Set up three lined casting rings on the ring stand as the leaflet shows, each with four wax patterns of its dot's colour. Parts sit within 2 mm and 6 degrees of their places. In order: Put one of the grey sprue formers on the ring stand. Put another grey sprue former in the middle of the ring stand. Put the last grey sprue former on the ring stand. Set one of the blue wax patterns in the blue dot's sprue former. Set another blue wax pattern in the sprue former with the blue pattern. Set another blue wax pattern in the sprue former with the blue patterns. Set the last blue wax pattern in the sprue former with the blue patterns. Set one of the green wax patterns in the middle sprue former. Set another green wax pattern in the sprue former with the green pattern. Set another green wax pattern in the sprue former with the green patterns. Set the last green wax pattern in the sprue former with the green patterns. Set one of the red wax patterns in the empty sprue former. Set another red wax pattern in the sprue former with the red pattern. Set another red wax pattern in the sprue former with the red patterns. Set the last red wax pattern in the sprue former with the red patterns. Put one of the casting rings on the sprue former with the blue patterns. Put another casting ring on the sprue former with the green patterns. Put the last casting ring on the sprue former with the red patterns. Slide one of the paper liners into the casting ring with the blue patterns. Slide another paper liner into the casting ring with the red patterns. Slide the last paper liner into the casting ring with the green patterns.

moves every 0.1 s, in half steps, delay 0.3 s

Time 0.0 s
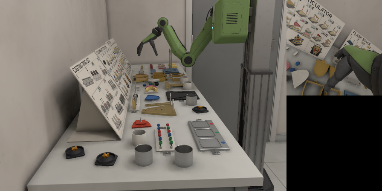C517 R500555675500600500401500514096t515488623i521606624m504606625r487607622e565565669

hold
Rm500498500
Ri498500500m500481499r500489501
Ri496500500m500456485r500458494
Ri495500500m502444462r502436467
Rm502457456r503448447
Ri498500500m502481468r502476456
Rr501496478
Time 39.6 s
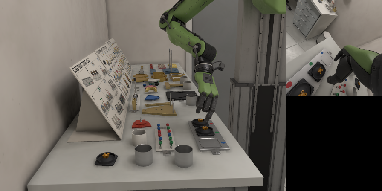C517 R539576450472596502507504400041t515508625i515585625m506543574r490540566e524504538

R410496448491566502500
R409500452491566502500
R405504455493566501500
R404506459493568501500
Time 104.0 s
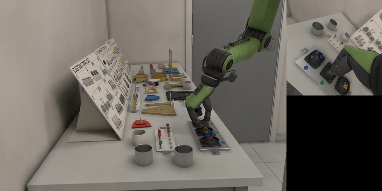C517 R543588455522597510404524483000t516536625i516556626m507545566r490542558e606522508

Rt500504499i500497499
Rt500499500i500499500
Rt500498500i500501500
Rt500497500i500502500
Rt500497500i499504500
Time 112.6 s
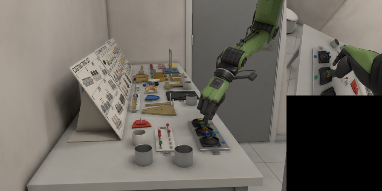C517 R545580451481598512432496426008t515531625i515563625m506544573r490540566e616516518

R401502462479544490500
R403506464479546488500
R403512466479546488500
R412524471481544486500
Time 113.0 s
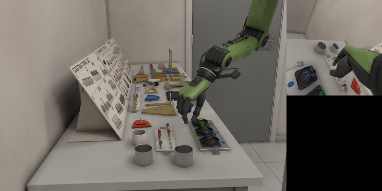C517 R526579442490600501413492452008t515531625i515563625m506544574r490540566e601522507

R430542477483540484500
R455550488489528487500
R480544496
R496528502498500500500
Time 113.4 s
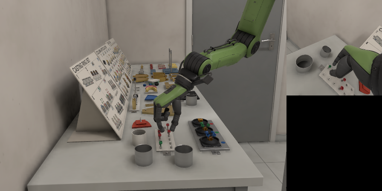C517 R508585434500599489401498484008t515531625i515563625m506544574r490540566e588526493

R500512504
hold
hold
hold
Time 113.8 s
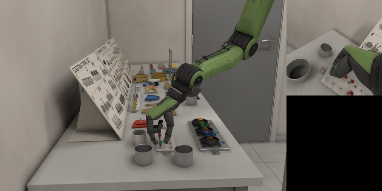C517 R506592434502599486401500488008t515531625i515563625m506544574r490540566e586526488

Rt500506500i500496500
hold
Rt500506500i500495500
Rt500506500i500495500
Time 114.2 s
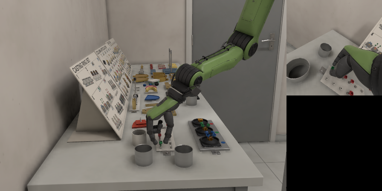C517 R506592434502599486401500488007t515531625i515562625m506544574r490540566e586526489

Rt500505500i500495500
Rt501504499i501497499
Rt501507497i501494497m500500497r500500497
Ri501494497
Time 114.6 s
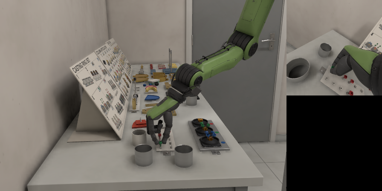C517 R506591434502599486401500488000t515537625i516559626m506544574r490540566e586526489

R502488500500500502500t501510497i501490497m500500497r500500497
R506464503497498506500m500500497r500500497
R523450514497490514500t501509498m500500497r500500497
R553452533494476523500
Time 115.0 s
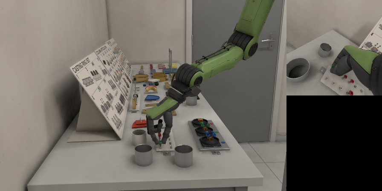C517 R506591434501599486401500488000t515538624i516558625m507544572r490540563e586526489

R577460550491466527500i501491498m500500497r500501498
R589472557491462525500
R593482559492458521500
R593488559492458517500m500500498r500501499
